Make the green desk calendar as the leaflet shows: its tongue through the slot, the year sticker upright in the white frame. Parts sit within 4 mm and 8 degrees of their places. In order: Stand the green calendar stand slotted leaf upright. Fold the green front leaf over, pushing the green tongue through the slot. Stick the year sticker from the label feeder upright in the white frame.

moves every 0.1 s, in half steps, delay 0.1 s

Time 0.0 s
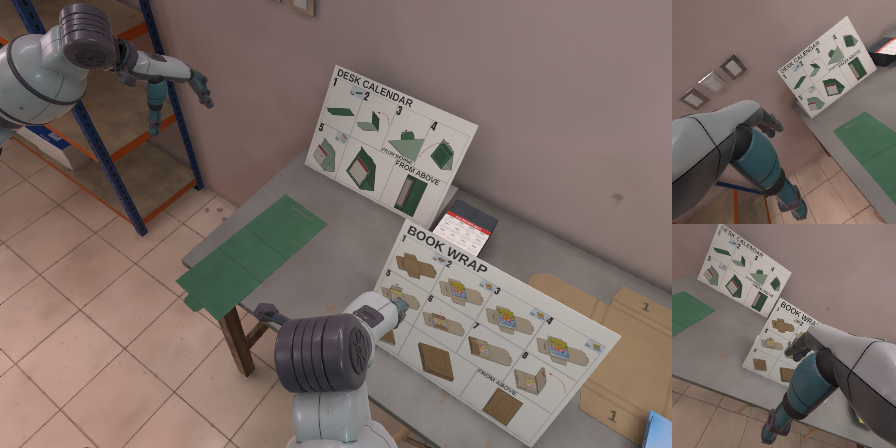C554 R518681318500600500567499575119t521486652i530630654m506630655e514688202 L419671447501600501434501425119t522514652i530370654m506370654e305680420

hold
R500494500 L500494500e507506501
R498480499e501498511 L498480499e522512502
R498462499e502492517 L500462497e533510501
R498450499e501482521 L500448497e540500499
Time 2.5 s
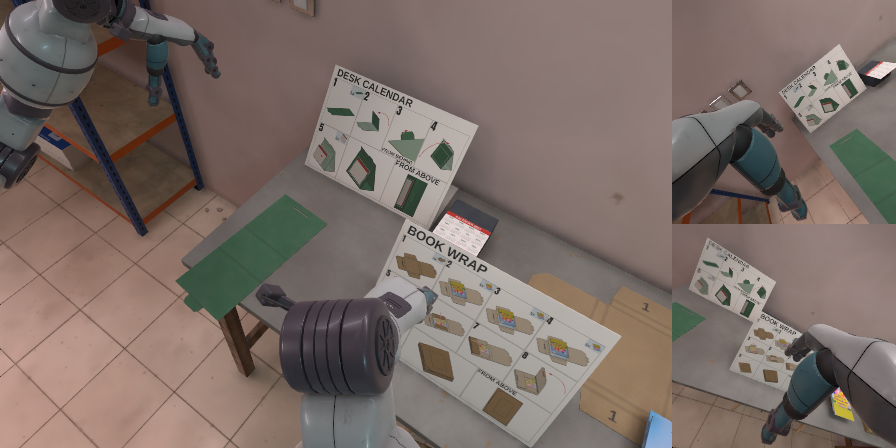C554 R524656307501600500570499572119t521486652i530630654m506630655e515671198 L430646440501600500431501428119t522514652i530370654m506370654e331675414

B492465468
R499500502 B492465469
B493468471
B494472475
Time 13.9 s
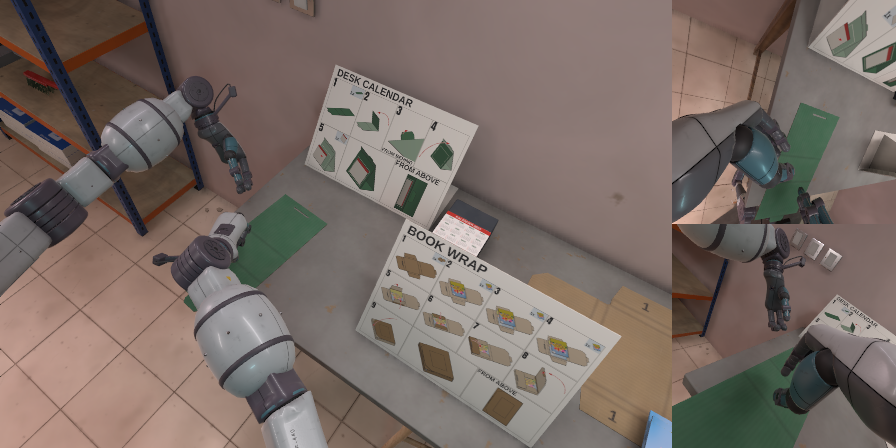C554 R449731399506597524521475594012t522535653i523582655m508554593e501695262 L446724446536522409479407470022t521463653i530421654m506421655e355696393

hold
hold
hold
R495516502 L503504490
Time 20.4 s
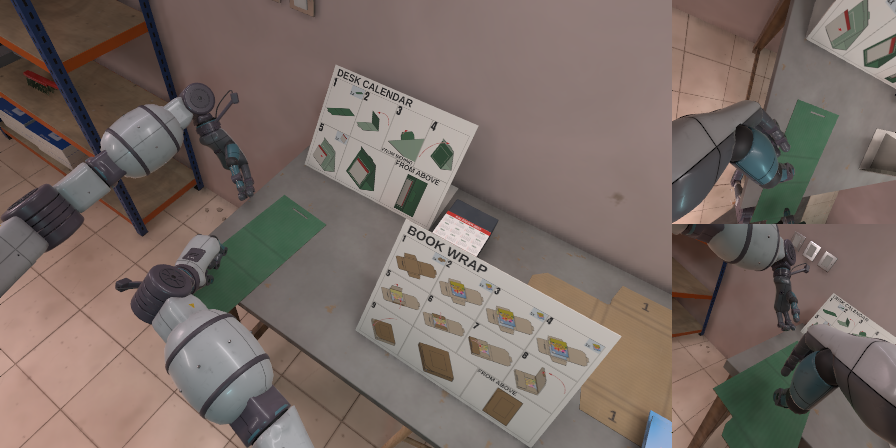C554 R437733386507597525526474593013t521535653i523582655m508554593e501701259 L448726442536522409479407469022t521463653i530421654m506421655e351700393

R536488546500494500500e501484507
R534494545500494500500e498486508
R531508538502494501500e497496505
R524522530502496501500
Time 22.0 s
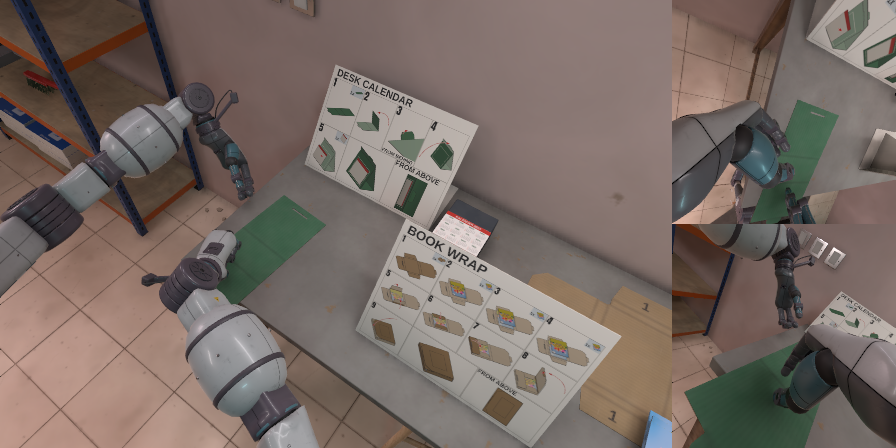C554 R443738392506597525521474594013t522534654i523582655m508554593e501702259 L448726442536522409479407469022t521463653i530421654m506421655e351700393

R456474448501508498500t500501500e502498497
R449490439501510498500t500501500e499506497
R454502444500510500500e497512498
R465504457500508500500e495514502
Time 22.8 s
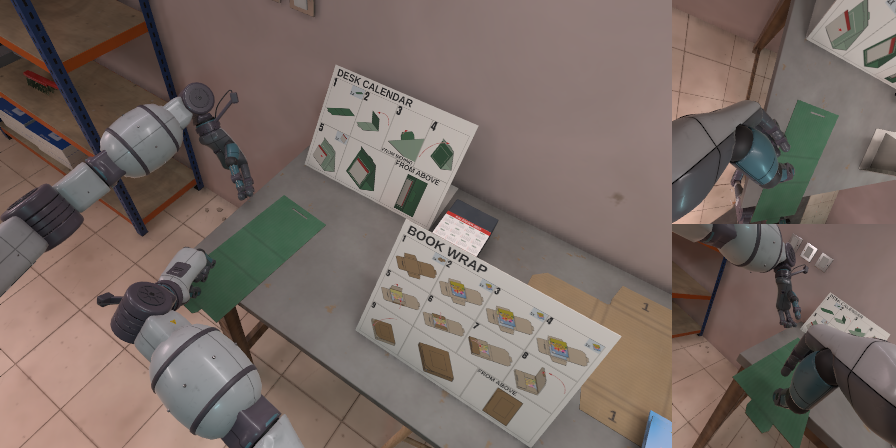C554 R431734377508596527530472591013t522534653i523582655m508554593e501704258 L448726442536522409479407469022t521463653i530421654m506421655e351700393

hold
hold
hold
R499516502 L509502512497500501500
R499532502501500498500 L517504523495500502500
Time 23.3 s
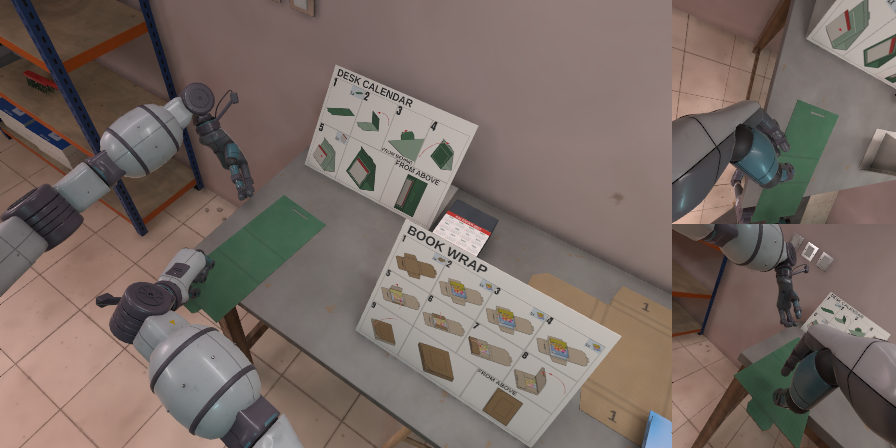C554 R430734377508596526530473591013t522534653i523582655m508554593e501704258 L448726442536522409479407469022t521463653i530421654m506421655e351700393

R498540499507500495500 L519504527494500503500
R498534496515500490500 L516504521
R493526492521500484500e496526486 L509500512
R490520490523500481500e497524489
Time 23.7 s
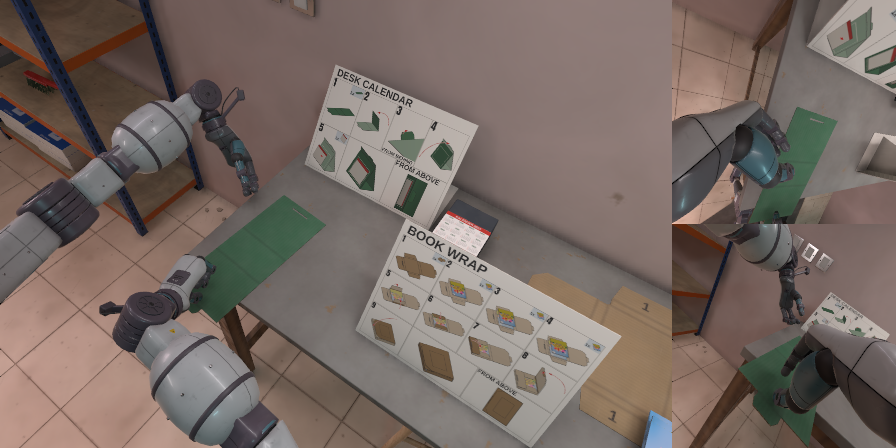C554 R430741377512595530529468590013t522535653i523582655m508554593e500709256 L451727446536519409481406473022t521463653i530421654m506421655e363694392

R491514492522500482500e496522491 L501500503
R496512495517500487500e495520493 L501502503499500502500
R500506500511500493500e498510495 L502500501
R501506498505500496500
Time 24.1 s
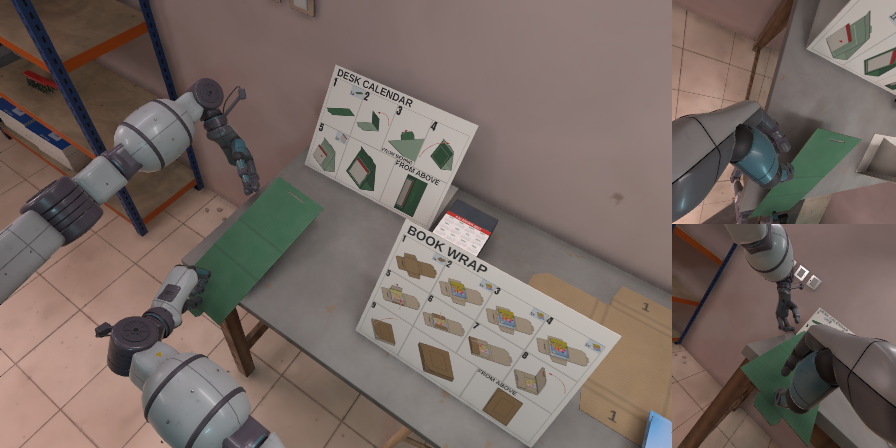C554 R429743376522587543524452584013t522535653i523582655m508554593e499713254 L451726447536519409481406473022t521463653i530421654m506421655e365693392

Rt499500500
hold
hold
hold
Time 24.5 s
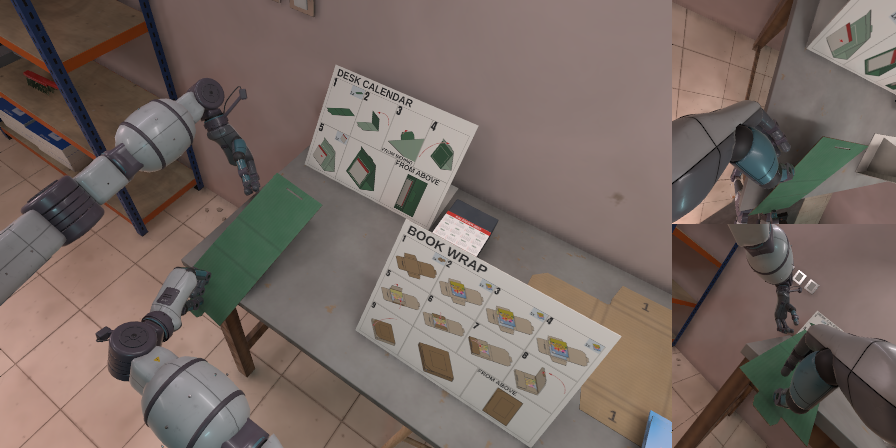C554 R429744376524586545523450583013t521535653i523582655m508554593e499714254 L451726447536519409481405473022t521463653i530421654m506421655e365693392

L508504482
L516506461503500499500
L519508446
L518504448e451534497
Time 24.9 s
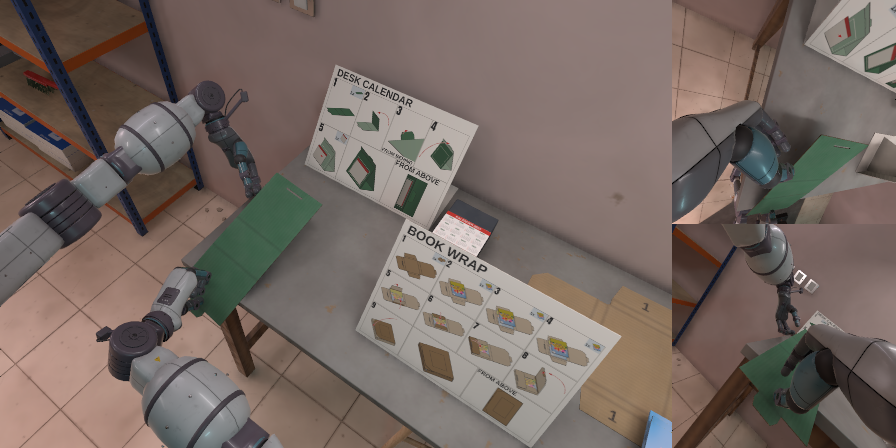C554 R429744376524586545523450583013t521535653i523582655m508554593e499714254 L453727443536520409481406472022t521463653i530421654m506421655e361697392

L516504456e465524496
Rt501499500 L512504467
L507502479
L504502489
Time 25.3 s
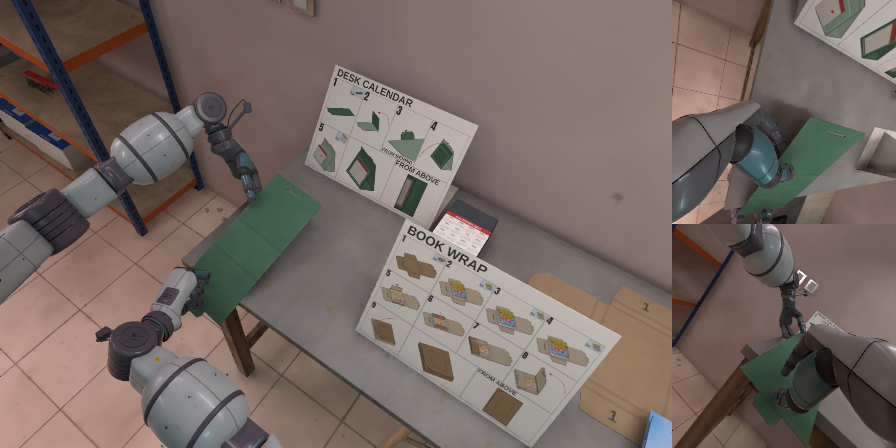C554 R429744376524586545523450583013t521535653i523582655m508554593e499713254 L456728434536520409481406472022t521463653i530421654m506421655e354703391

L503500495
hold
hold
hold
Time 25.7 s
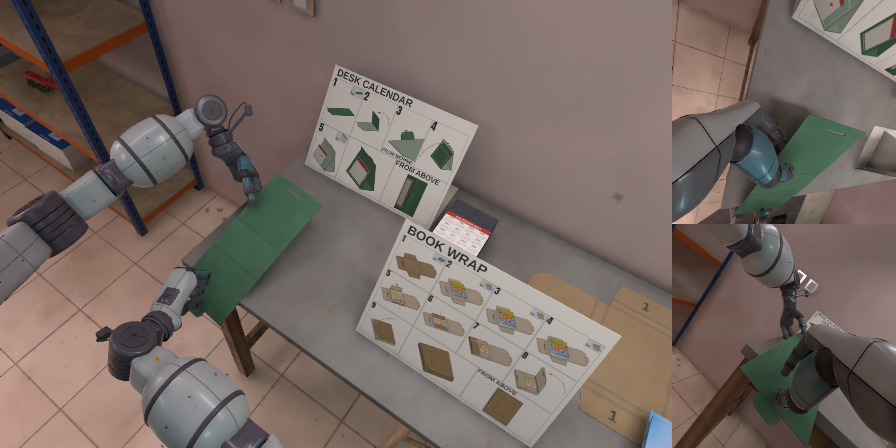C554 R429744376524586545523450583013t521534653i523582655m508554593e499714254 L456728433536520409481406472022t521463653i530421654m506421655e353704391

Lt500498500i500501500m500502500
Lt500494500i500504500m500505500
Lm500505500
Lt500495500i500504500m500505500
Lt500495500i500504500m500505500
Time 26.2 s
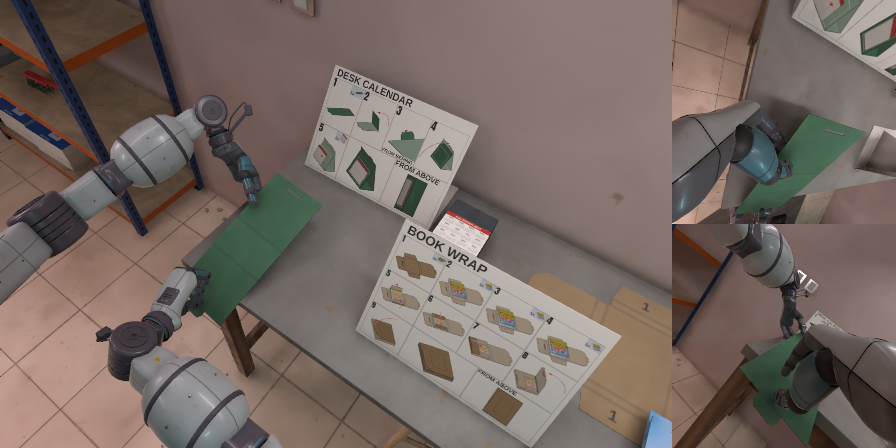C554 R429744376524586545523450583013t521534653i523582655m508554593e499714254 L456728433536520409481406472013t522458653i530425654m506425655e353704391

Rt500501500 Lt500495500i500504500m500505500
Lt500495500i500505500m500505500
Lt500495500i500505500m500506500
Lt500495500i500505500m500505500
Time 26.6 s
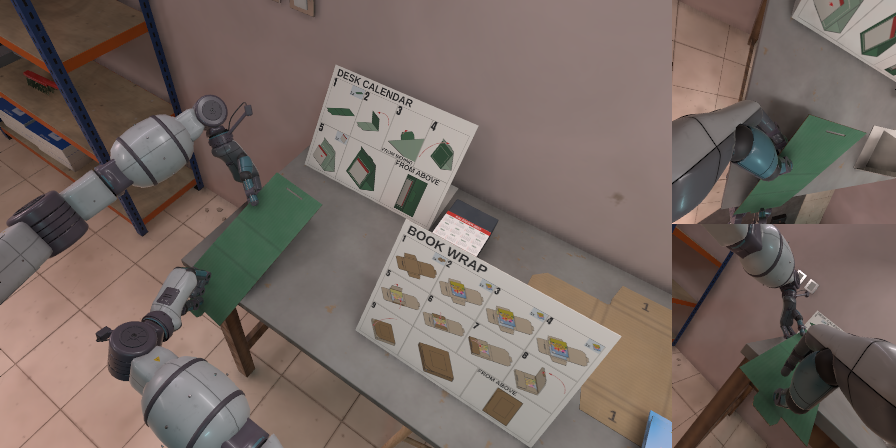C554 R429744376524586545523450583013t522535653i523582655m508554593e499714254 L456728433536520409481406472003t522453653i530429655m506430655e353704391

Lt500500499i500505500m500501499
Rt500499500 Lt500494498i500503499m500502498
Lt501484494i500507496m500505497
Lt502475490i499512494m500508496
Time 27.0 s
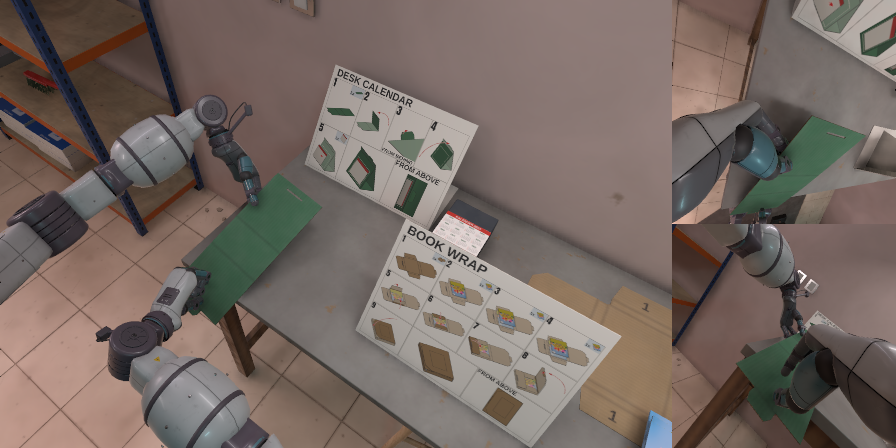C554 R429744376524586545523450583013t522535653i523582655m508554593e499714254 L456728433536520409481406472000t522452653i530433655m506433654e353704391

Lt503475490i499514494m501509496
R498498499 L498500499503500499500
R493486492 L495502497510498490500t503477491
R488474481 L491502492520498481500
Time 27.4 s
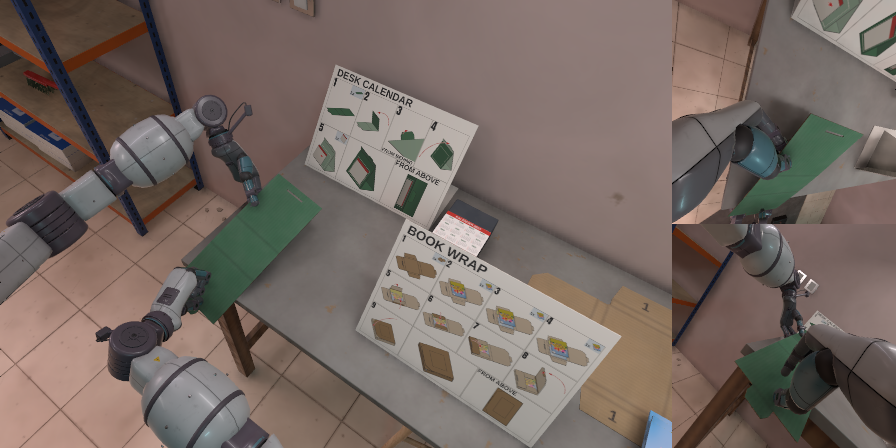C554 R429744376524586545523450583013t521534653i523582655m508554593e499714254 L456728433536521409480406471000t522450653i529433654m506433654e352704391

R484470475503500499500 L487504490525498475500
R483472470504498500500 L486502488528496475500
R484484463509496500500e512504479 L486504488528496475500
R486492460512494502500e513510468 L487504486528496475500
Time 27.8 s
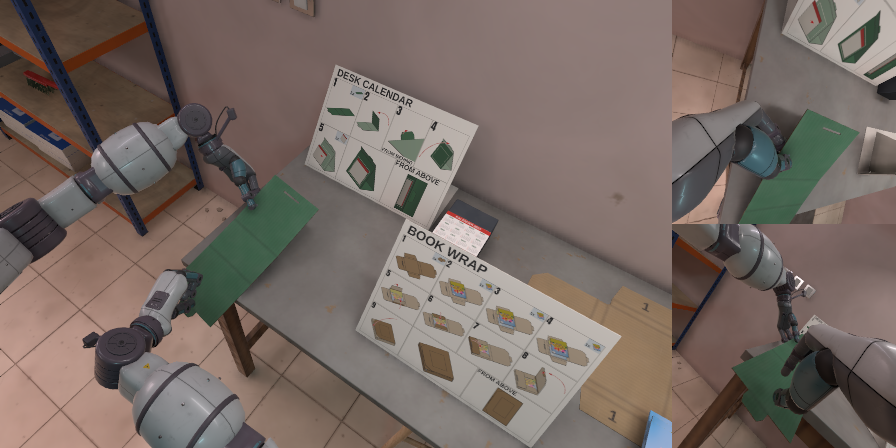C554 R426738370523585547523448582013t521534653i523582655m508554593e500713253 L454729431542531414467417454000t522449653i529432654m507435654e339709390

R485500457515494502500e513518461 L486506485528496475500i500516493m500506497
R486502455515494502500e513522457 L484506484527496476500
R484504456515492502500 L482506483527494476500
R485504457515492502500 L483508481528494475500
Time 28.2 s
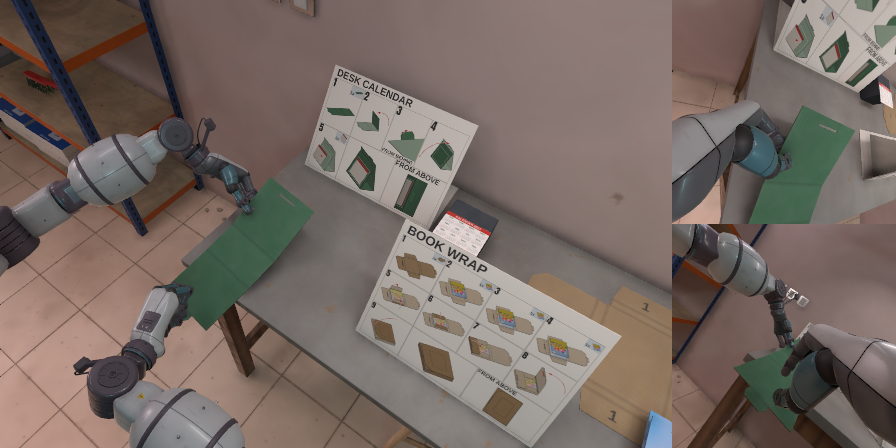C554 R423737362520580557520440578013t521534653i523582655m508554593e502716246 L452730428549540422456434439000t523449653i529431655m506435654e323713387

R485504457515492502500 L484510479528494475500
R487508458516492500500e507524451 L484510479529496477500
R489520466516494500500e502528455 L482510478529494477500t500478491i500519492m500504498
R491532474516496500500e495534460 L482510478529494477500
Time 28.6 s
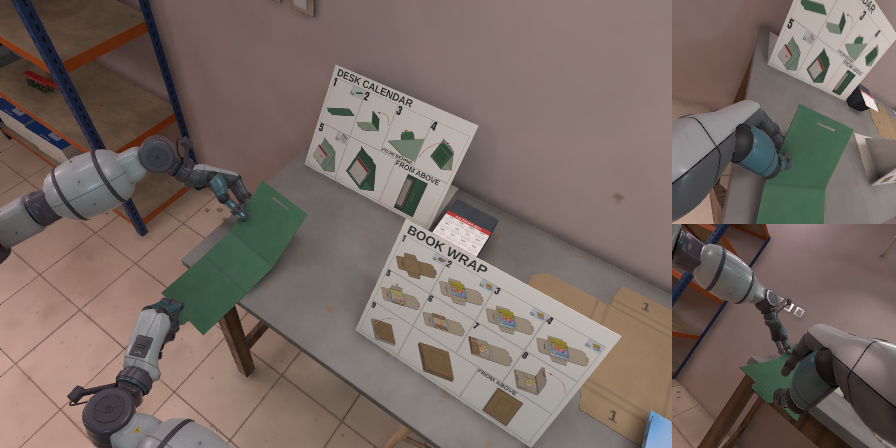C554 R420738354516573566516432572013t521534653i523582655m508554593e504721237 L449732425558546433450456426000t523449653i529430655m506436654e308715383

R495544485513498498500e489538466 L482510478529496477500e431496475
R497544494510500499500e490534473 L484506479531498478500
R499528497507500499500 L486504480531498478500
R501512498503500499500 L489506480531498478500
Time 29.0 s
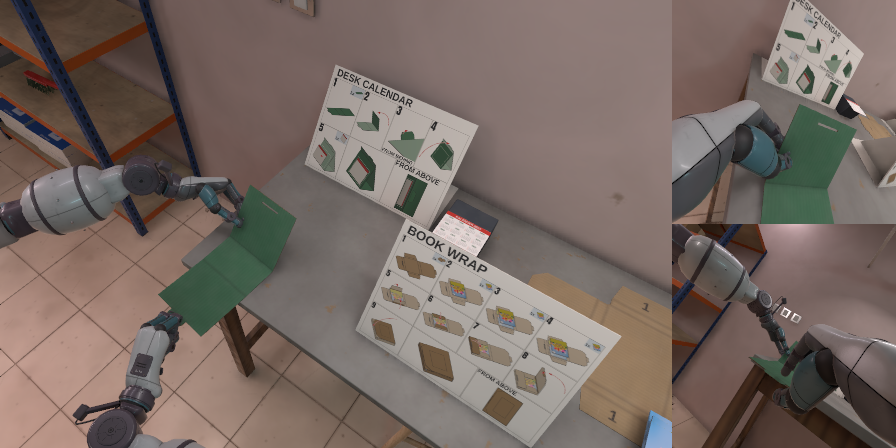C554 R419746351516568572515426566013t521534653i523582655m508554593e503728230 L446733421567550445447480418000t523449653i529430655m506435654e294714378

L489504480531498478500
L488504481531498478500
L488504481531498478500
L488506481530498480500
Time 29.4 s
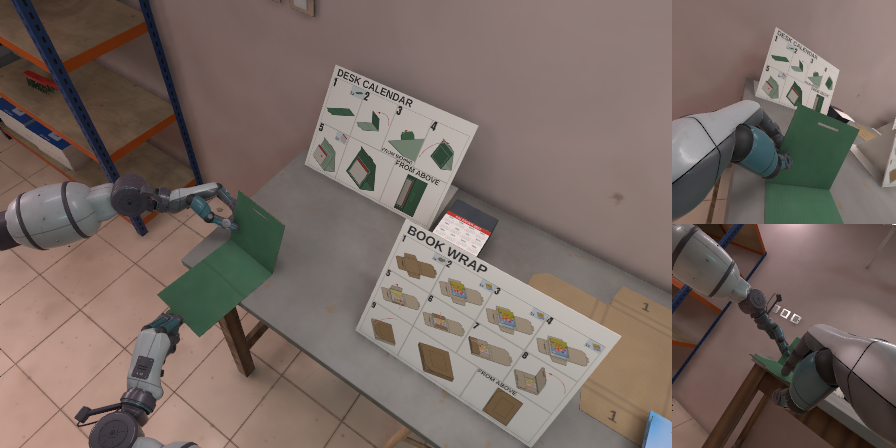C554 R419746351516567573514426566013t521534653i523582655m508554593e502729229 L444733418575550457447506415000t523449653i529430655m506435654e285715373

L491508483525500484500
L495510488518500489500t499479491i500519492
L498510492510500494500
L500510496506500497500
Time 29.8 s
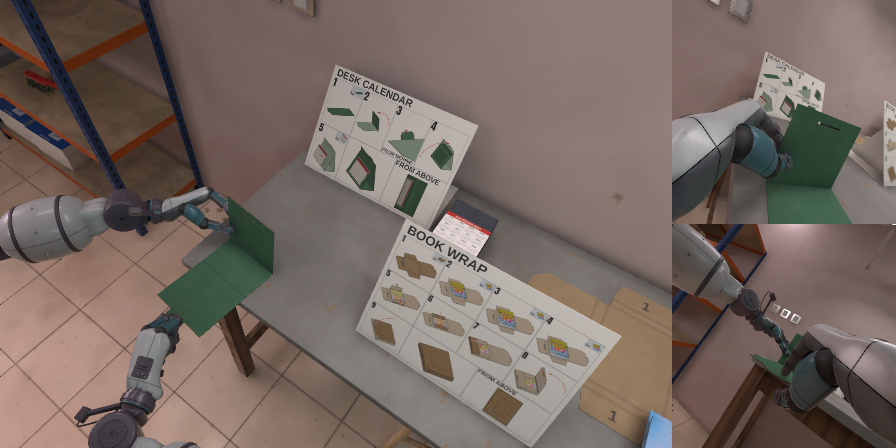C554 R419746351516567572514426566013t521534653i523582655m508554593e502729229 L442733415580548465449524417000t523448653i530430655m506434654e280718368

hold
hold
hold
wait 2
R501502503
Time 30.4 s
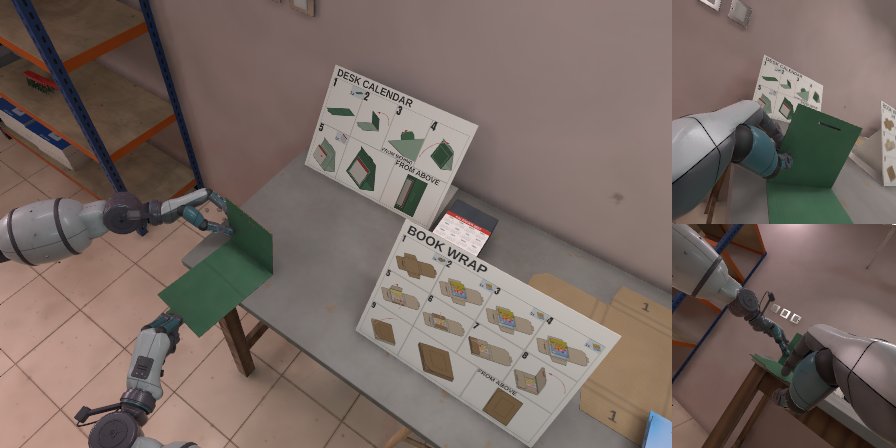C554 R419746351516567572514426566013t521534653i523582655m508554593e502729229 L442733415581548466450526418000t523448653i531430655m506434654e280719367

hold
Lt497480492
R502500501
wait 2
R499500513494504503500
R496500528488508505500
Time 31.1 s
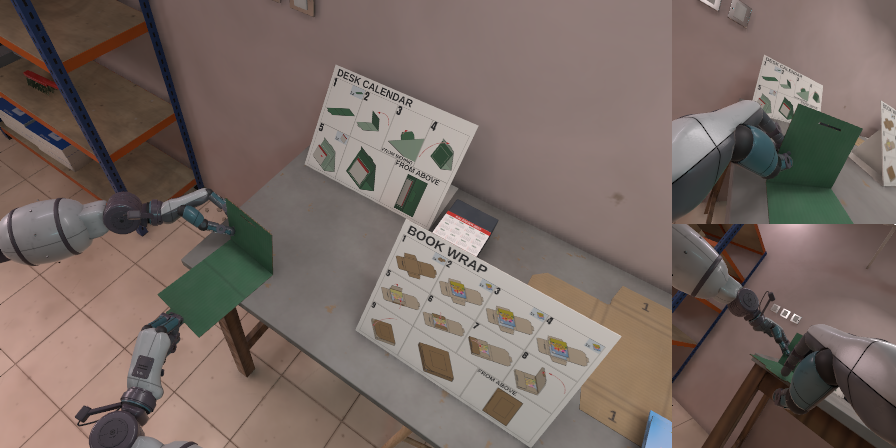C554 R419746352516567572514426566013t521534653i523582655m508554593e502729229 L442733415581548466450526418000t523449653i531430655m506434654e280719367

R493500537484510505500 L502508501
R492500535482512504500e478494559
R494498535484512505500e478492559
R495498534482510504500
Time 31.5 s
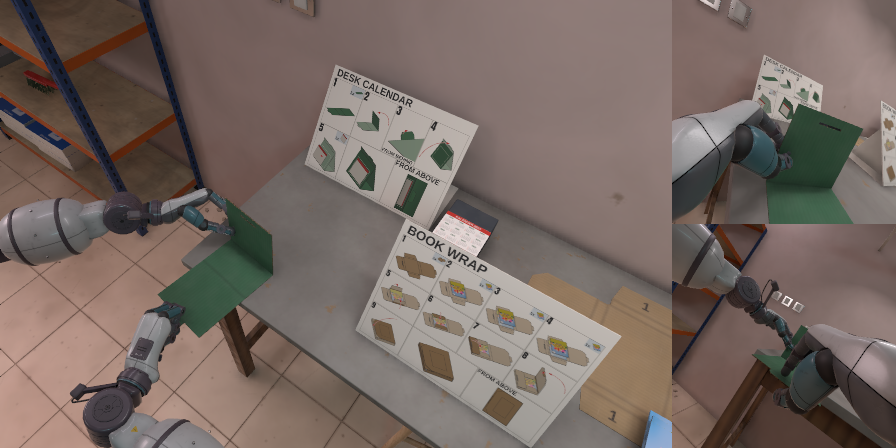C554 R418747358519575563522434572013t521534653i523582655m508554593e499729238 L442733415581548466450526418000t523449653i531430655m506434654e280719367

R500496528475508507500
R505490519467504509500
R505488512464500512500t500501500e503462539
R504488509463500513500e504458537
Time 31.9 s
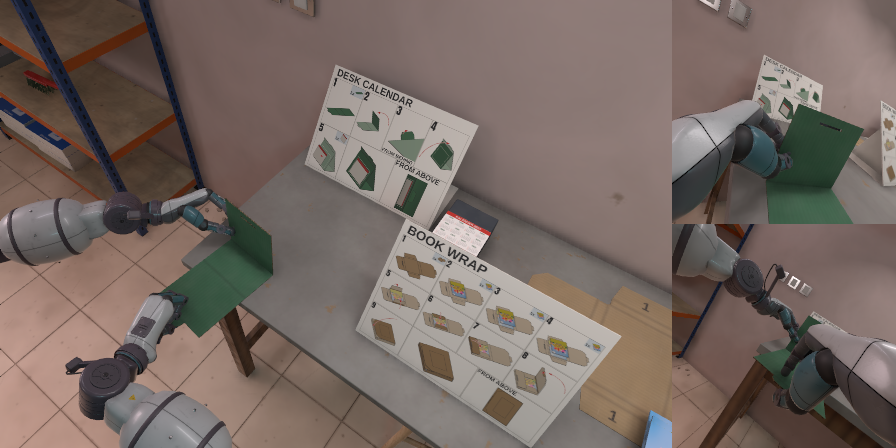C554 R418746362517586548528449581014t522533653i523582655m508554593e496726247 L442732415581548466450526418000t523449653i531431655m506434654e280719367

R503490511463500513500e502460538
R503490511461500512500
R505492512460500514500t500503500
R505490515460500514500
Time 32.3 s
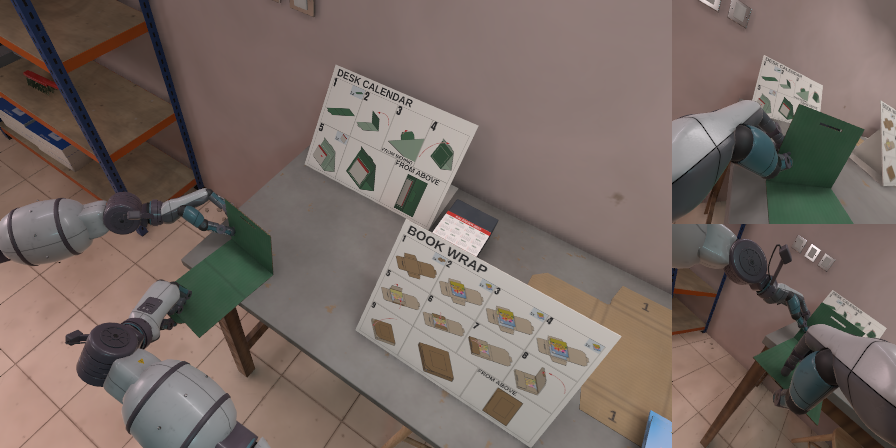C554 R418744363509597524532474591014t522533654i523582655m508554593e496719254 L442732415581548466450526418000t523449653i531431655m506434654e280719367

R509492517463500513500 Lt496480491i498520491
R511492518464500512500t499503499i500499500e490468538
R512496516471500511500e492472530
R510494515479500509500
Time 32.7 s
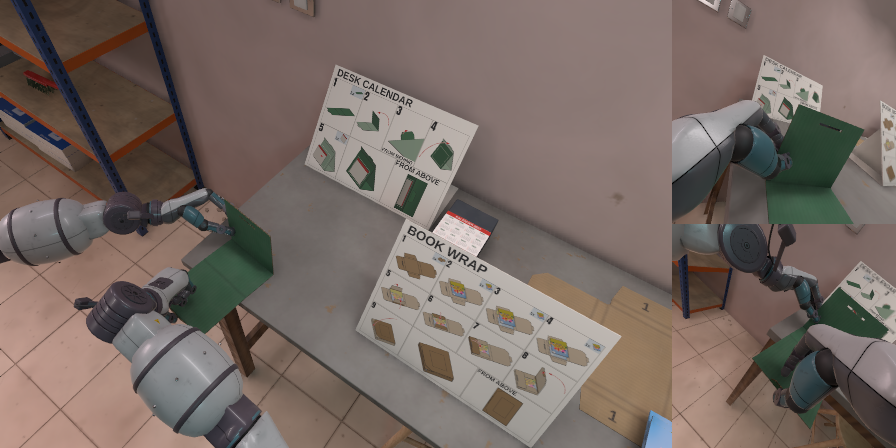C554 R419742364500600499533501595013t521534654i523580655m508554593e494714262 L442732415581548466450526418000t522449652i529431654m506434654e280719367

R507500508488500505500t500503499i500502500
R505500507493500501500
Ri500503500
Ri499503500
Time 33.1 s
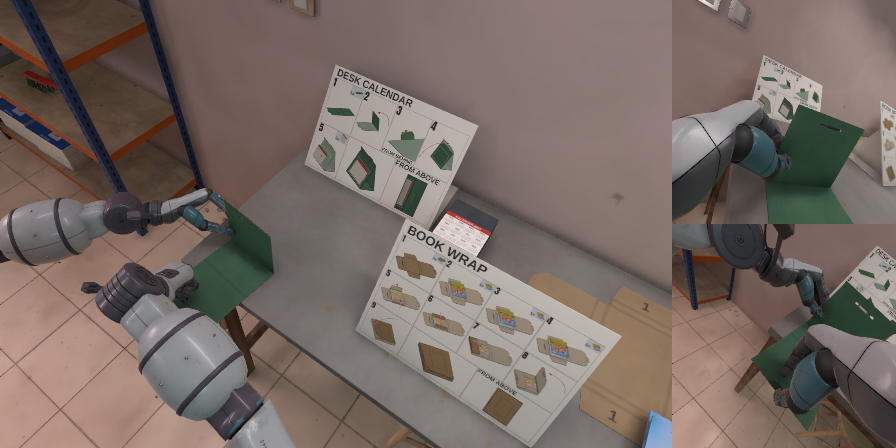C554 R420742365497600491532509594012t521535653i524579654m508555593e493711265 L442732415581548466450526418000t522449652i529431654m506434654e280719367

hold
Ri499503501
Ri499503501
Rt500504499i500501500m500500499
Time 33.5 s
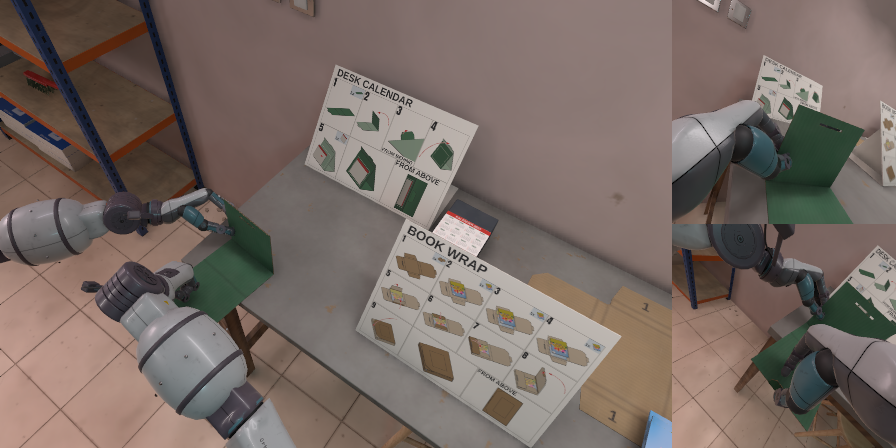C554 R420742366497600491532509594012t521535653i523581654m508555593e493711265 L442732415581548466450526418000t522449652i529431654m506434654e280719367

Rt500505499i500498499m500500496
R502502504t500504500i500499500
R504500505t500504500i500498500m500500496
R506500506t500504499i500498500m500500496 Lt496481492
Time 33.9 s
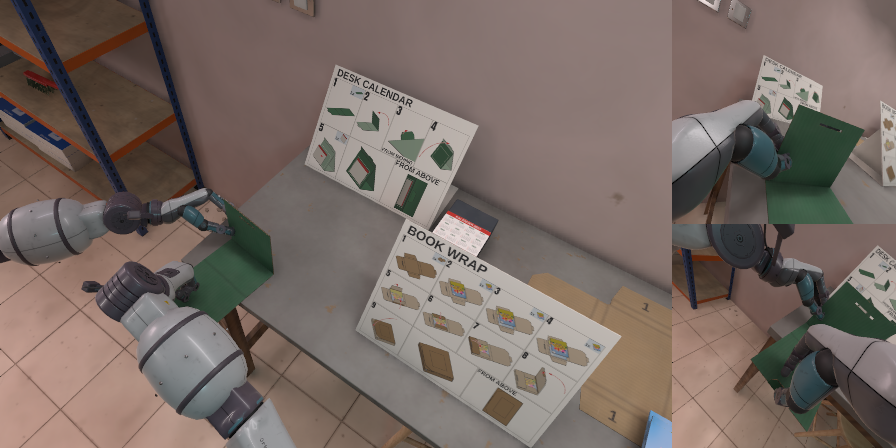C554 R420742366497600491532509594010t521536653i523579654m509555590e493711265 L442732415581548466450526418000t522449652i529431654m506434654e280719367

R506500506m500500496
R504500505t500498500i500503501m500499504
Rt500497500m500498505
R497492494507500499500t500496501i499505501m500500506
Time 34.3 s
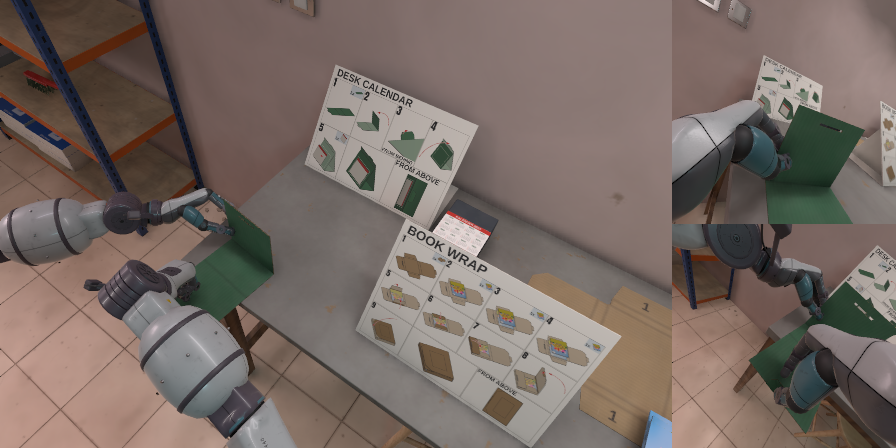C554 R421742366497600491532509594010t522536653i524579654m509554589e493710265 L442732415581548466450526418000t522449652i529431654m506434654e280719367

R490476478519498495500
R497472464532496493500i499501500
R516480461535492495500t500501500i500499500
R535496462533486498500e550522404
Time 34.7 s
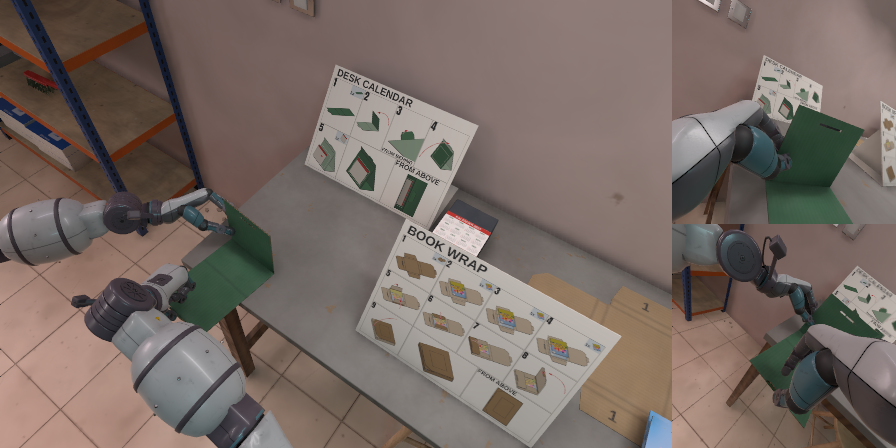C554 R420737362501600506531494595015t522533654i523583655m509554593e496711261 L442732415581548466450526418000t522449652i529431654m506434654e280719367

R545504466532484500500e552524389
R549506466534484501500e549526378
R549508466534484501500t500501500
R549508466534482501500
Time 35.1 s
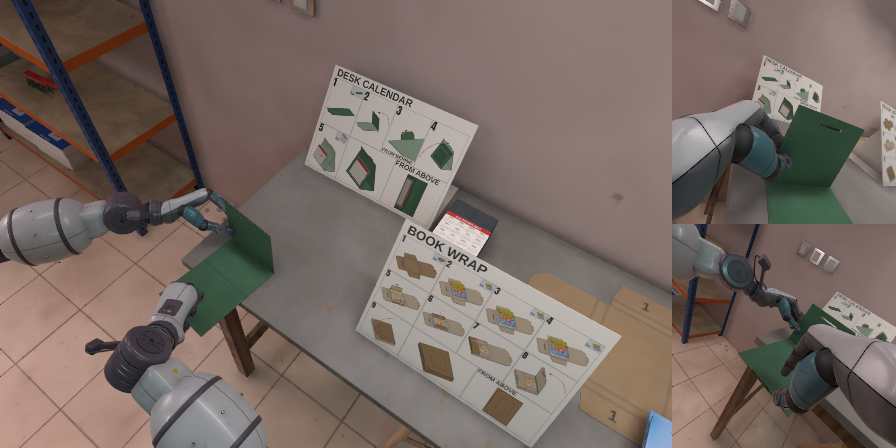C554 R429737356500596529520472594013t522534654i523582655m509554593e505715241 L442732415581548466450526418000t522449652i529431654m506434654e280719367

R550508469534482501500
R550508469534482501500e519526366
R551510467534484501500e511524368
R549512470534484501500
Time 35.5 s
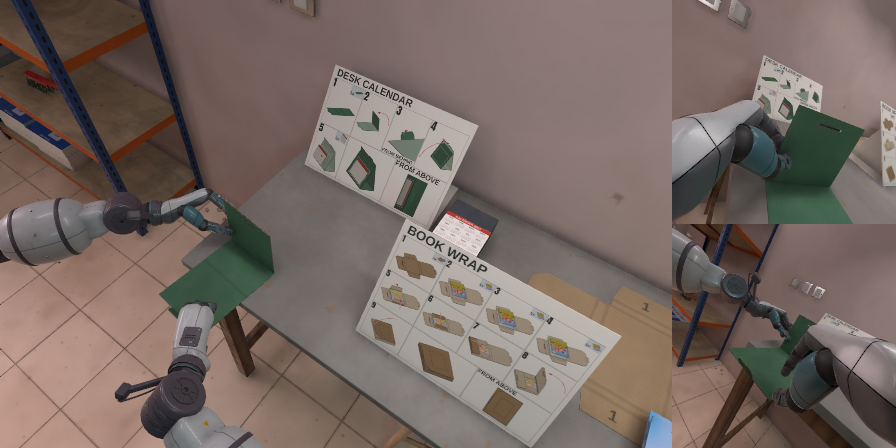C554 R438737351496587550509451587013t522535654i523582655m509554593e511721216 L442732415581548466450526418000t522449652i529431654m506434654e280719367

R542514478536482502500
R532518488537482500500
R522524498535484499500
R512526507534484501500
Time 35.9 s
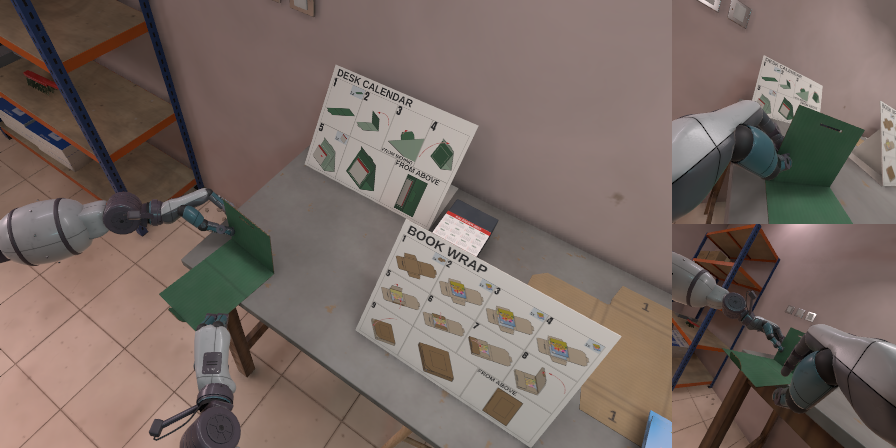C554 R445739347489573568499432573013t522535654i523582655m509554593e509727194 L442732415581548466450526418000t522449652i529431654m506434654e280719367

R507528511534482501500
R506530513536482502500
R506530513537484500500
R506528513531486502500 Lt495481492
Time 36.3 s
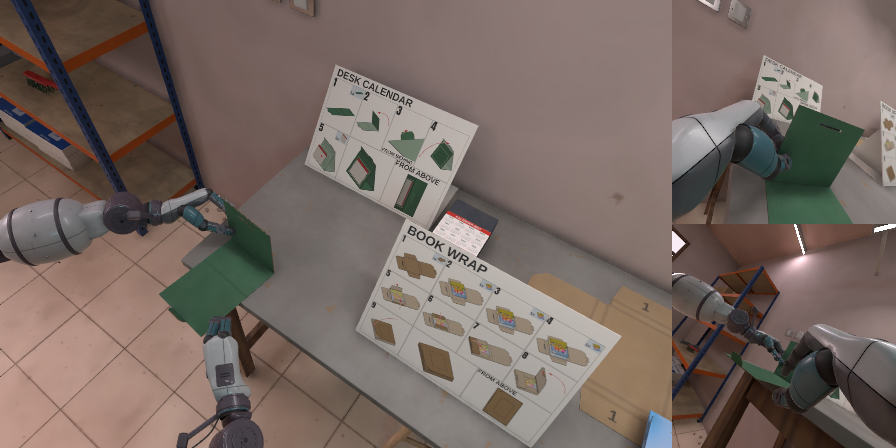C554 R446743350480556581491417555013t522535654i523582655m509554593e498742185 L442732415581548466450526418000t522449652i529431654m506434654e280719367

R506522510523490499500
R505516507516494500500
R502512504509496500500
hold
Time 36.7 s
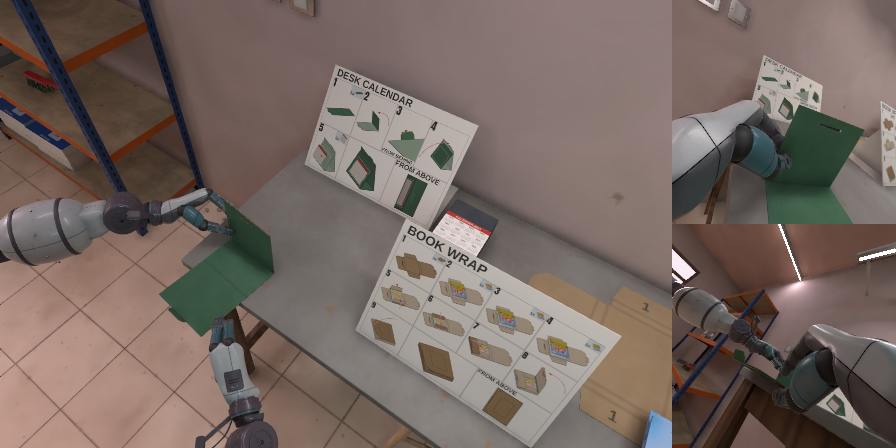C554 R446746351474543586487410542013t522535654i523582655m509554593e485756184 L442732415581548466450526418000t522449652i529431654m506434654e280719367

R502502504502500501500
hold
hold
hold
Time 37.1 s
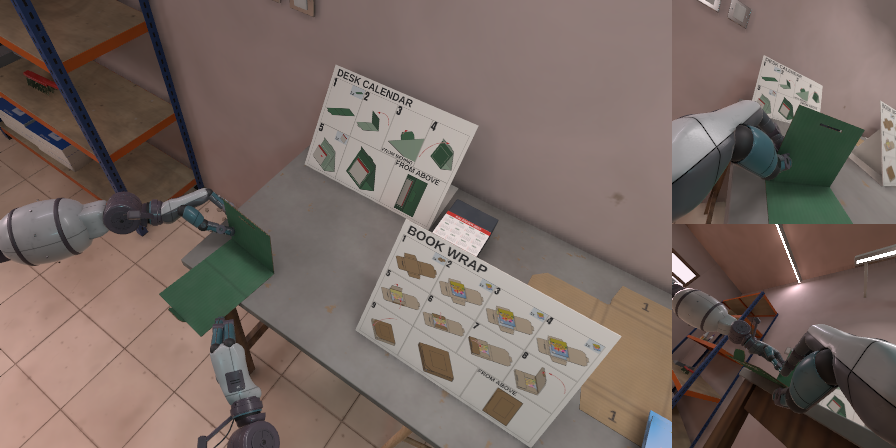C554 R447747352474542587488409540013t522535654i523582655m509554593e483758184 L442732415581548466450526418000t522449652i529431654m506434654e280719367

R498500512t499501500i500499500
R494502527t500505499i501495499m500500499
R491502536500498500500t499502500i500498500m499500500
R492504535t500503499i500497499m499500500
R494502531t500506499i500495499m500500498
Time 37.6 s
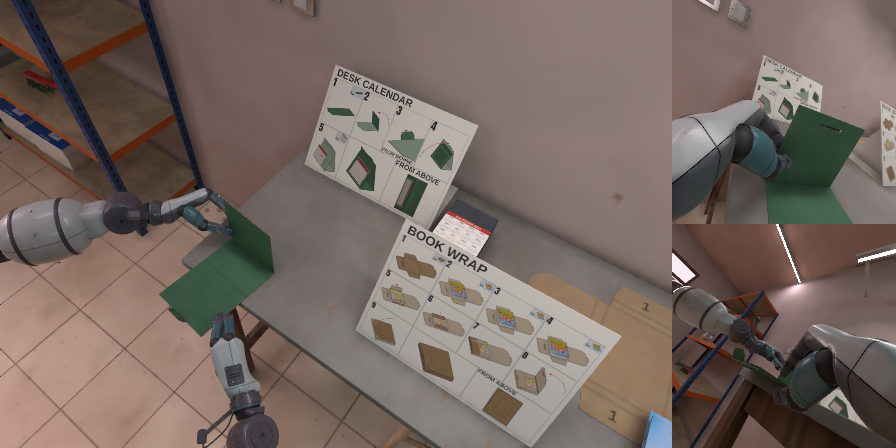C554 R445747356473542587488409540008t522538653i524578655m508554592e482758188 L442732415581548466450526418000t522449652i529431654m506434654e280719367

R495502525t500501500i500499500m501500500
R496500519t500503499i500497499m501500499
R499500511t500497501i500502501m500500502
R500502504
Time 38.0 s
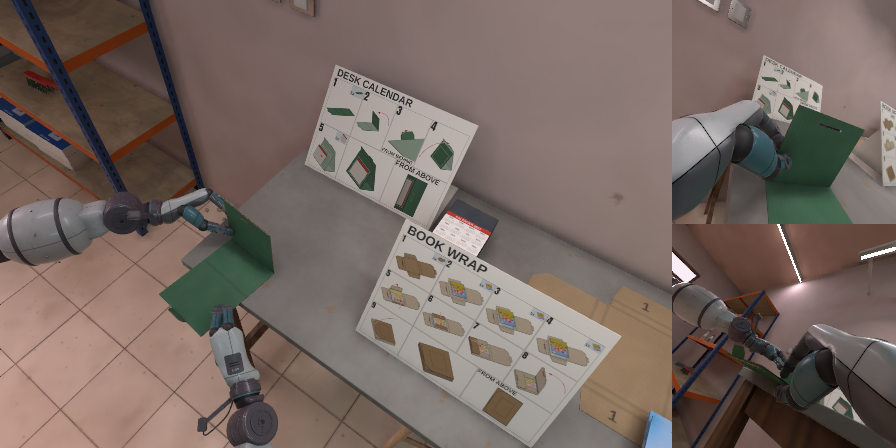C554 R444747361473542586487409540004t521541653i524576654m509554592e482758193 L442732415581548466450526418000t522449652i529431654m506434654e280719367

hold
Rt500499500
Lt494482492i500520491
hold
Rt500505500i500496500 Lt494485494i501517493m500504498
Ri500494500 Lt496487495i501514494
